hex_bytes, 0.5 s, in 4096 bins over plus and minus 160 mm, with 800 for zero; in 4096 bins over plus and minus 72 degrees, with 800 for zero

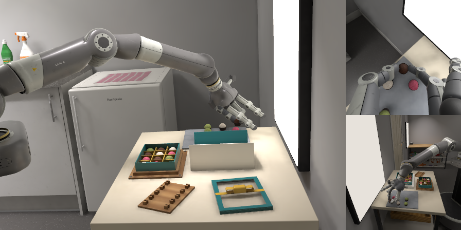R 216 462 1466, 46 85 27, 60 -6 -80, 21, tips 0 -23 176, 30 117 163, 0 21 178, -30 115 165. Base. Camera 515, -2 28 96, 100 9 0

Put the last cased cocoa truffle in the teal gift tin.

9CD87E3D380E8087D3F4E8008008008007DE8128008008008007CC822800800800
